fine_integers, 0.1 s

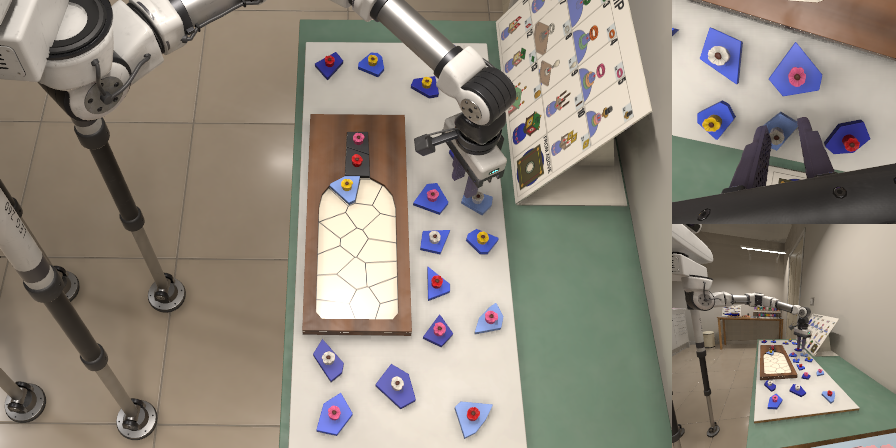R 801 55 74, -1 0 -100, -55 83 1, 28. Base. Camera 680 -727 1246, -6 50 -86, 99 11 0
80080,5479,7422,9007,-29994,-104,2826,0,0,0

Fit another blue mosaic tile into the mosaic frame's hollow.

82521,5561,5887,10234,-29684,-78,2826,-21,13,-1
